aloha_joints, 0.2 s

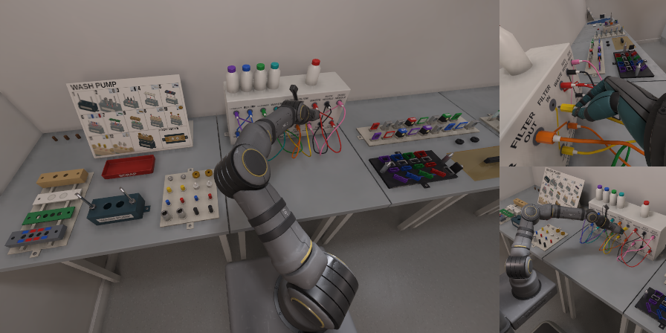R joints -39 58 -74 91 41 23 93, 636 -183 177, 79 -5 -61, -19 -97 -17, 0, tips 12 32 105, 13 47 106, 5 37 56. Torso joints 569. Base. Head -10 51. Camera 15 146 675, 62 -11 -78, -17 -98 0
[-0.682, 1.017, -1.283, 1.584, 0.718, 0.396, 1.619, 0.00, 0.012, 0.032, 0.105, 0.013, 0.047, 0.106, 0.005, 0.037, 0.056, 0.569, 0.000, 0.000, 0.000, -0.174, 0.889]

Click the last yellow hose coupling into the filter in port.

[-0.678, 1.026, -1.283, 1.575, 0.719, 0.402, 1.628, 0.00, 0.012, 0.039, 0.103, 0.014, 0.040, 0.104, 0.005, 0.037, 0.056, 0.569, 0.000, 0.000, 0.000, -0.175, 0.889]
